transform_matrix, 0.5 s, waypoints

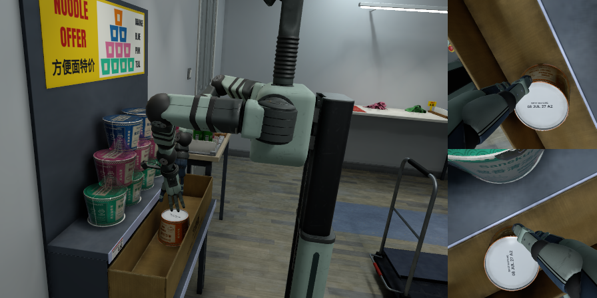R 428 -172 233, -15 84 -52, 17 -50 -85, 36, tips 58 74 73, 28 118 84, 5 128 87, -19 120 84. L 432 -121 237, 24 -82 -52, 42 -40 82, 36, tips 57 -74 73, 28 -118 84, 5 -127 88, -19 -120 84. Base. Camera 103 1017 773, 11 -95 -29, -99 -14 7
right matrix: 0.975 0.169 -0.147 0.428 0.213 -0.499 0.840 -0.172 0.069 -0.850 -0.522 0.233; gripper: 0.036; thumb: 0.058 0.074 0.073; index: 0.028 0.118 0.084; middle: 0.005 0.128 0.087; ring: -0.019 0.120 0.084
left matrix: 0.877 0.417 0.238 0.432 0.413 -0.401 -0.818 -0.121 -0.246 0.816 -0.524 0.237; gripper: 0.036; thumb: 0.057 -0.074 0.073; index: 0.028 -0.118 0.084; middle: 0.005 -0.127 0.088; ring: -0.019 -0.120 0.084
base: 0.000 0.000 0.000

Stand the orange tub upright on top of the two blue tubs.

right matrix: 0.952 0.213 -0.218 0.427 0.297 -0.482 0.824 -0.168 0.071 -0.850 -0.522 0.138; gripper: 0.037; thumb: 0.058 0.074 0.072; index: 0.028 0.118 0.083
left matrix: 0.877 0.421 0.231 0.433 0.408 -0.398 -0.822 -0.123 -0.254 0.815 -0.521 0.140; middle: 0.005 -0.127 0.089; ring: -0.019 -0.119 0.084
